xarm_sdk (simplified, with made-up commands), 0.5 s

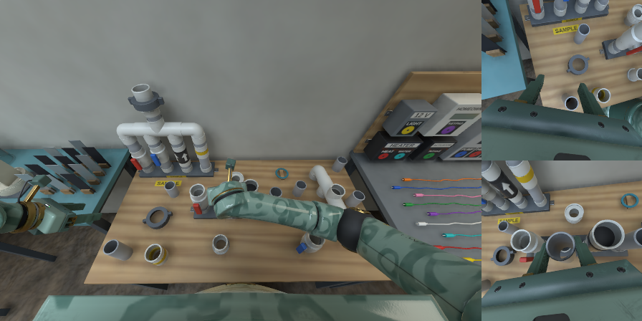R 421 49 937, 60 11 -79, 19 -98 0, 47. L 336 472 949, 46 -21 -87, -42 -91 0, 66. Base. Head 0 50. Camera 116 0 1457, 64 0 -77, 0 -100 0
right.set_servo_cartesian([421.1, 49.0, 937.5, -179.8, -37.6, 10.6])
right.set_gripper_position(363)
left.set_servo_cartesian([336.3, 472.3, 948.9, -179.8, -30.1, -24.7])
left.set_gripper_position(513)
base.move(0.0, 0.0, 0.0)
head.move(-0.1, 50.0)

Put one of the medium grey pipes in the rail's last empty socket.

right.set_servo_cartesian([447.0, 62.4, 874.0, -179.2, -44.8, 0.1])
right.set_gripper_position(260)
left.set_servo_cartesian([336.3, 472.3, 948.8, -179.9, -30.1, -24.7])
base.move(0.0, 0.1, 0.0)
